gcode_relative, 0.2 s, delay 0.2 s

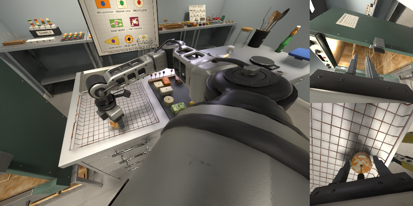R 384 -166 28, 0 0 -100, -100 5 0, 66. L 398 215 140, 100 0 0, 0 0 -100, 22. Base. Head -54 48. Camera 87 -64 443, 40 -54 -74, -80 -59 0

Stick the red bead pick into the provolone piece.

T1 G91 G1 X0.0 Y0.0 Z17.0
